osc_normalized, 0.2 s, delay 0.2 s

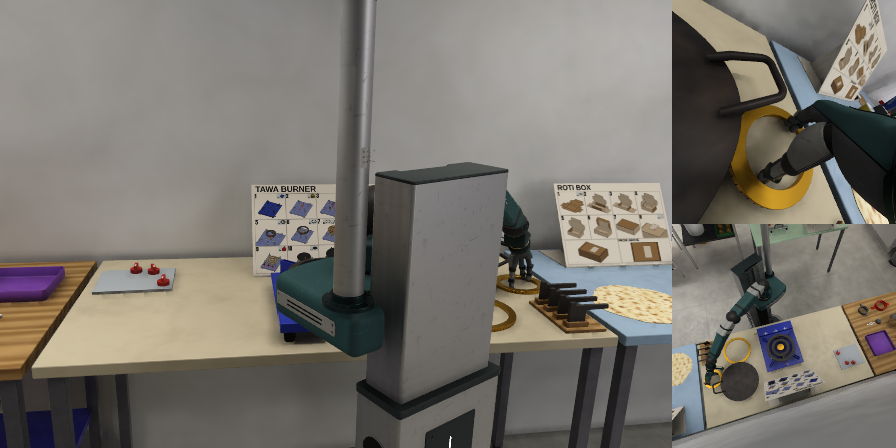R 237 -750 836, 0 1 -100, 21 -98 -1, 83, tips 17 7 127, 21 106 124, 5 104 126. Base. Camera -761 751 1464, 76 -59 -26, -61 -79 3

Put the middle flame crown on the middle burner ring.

[-0.047, 0.003, 0.026, 0.000, 0.006, -0.025, -1.00, 0.000, 0.000, 0.000, 0.000, -0.006, 0.006, -0.007, -0.006, 0.000, 0.000, 0.000, 0.000]
